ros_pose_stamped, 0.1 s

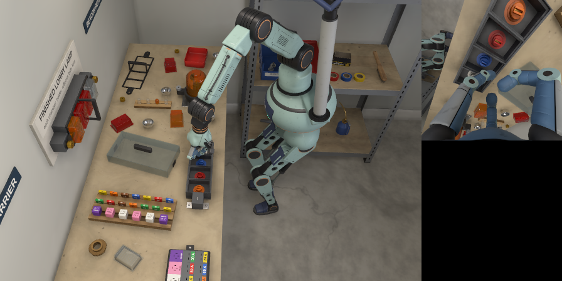R 432 322 105, 7 -2 -100, 99 -12 7, 9, tips 0 0 147, 17 10 108, -16 9 109. Base. Camera 506 1306 1323, -8 -65 -76, -99 12 0
pose: {position: {x: 0.4319, y: 0.3224, z: 0.1054}, orientation: {x: 0.749, y: 0.662, z: 0.020, w: 0.028}}
gripper: {position: 0.0092}
thumb: {thumb_x: 0.0000, thumb_y: -0.0001, thumb_z: 0.1465}
index: {index_x: 0.0166, index_y: 0.0096, index_z: 0.1084}
middle: {middle_x: -0.0161, middle_y: 0.0092, middle_z: 0.1087}
base: {forward: 0.0000, left: 0.0000, turn_left: 0.000}

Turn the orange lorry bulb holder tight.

pose: {position: {x: 0.4345, y: 0.3568, z: 0.1033}, orientation: {x: 0.717, y: 0.696, z: 0.014, w: 0.019}}
gripper: {position: 0.0095}
thumb: {thumb_x: 0.0000, thumb_y: 0.0005, thumb_z: 0.1464}
index: {index_x: 0.0164, index_y: 0.0097, index_z: 0.1088}
middle: {middle_x: -0.0162, middle_y: 0.0092, middle_z: 0.1086}
base: {forward: 0.0000, left: 0.0002, turn_left: 0.000}
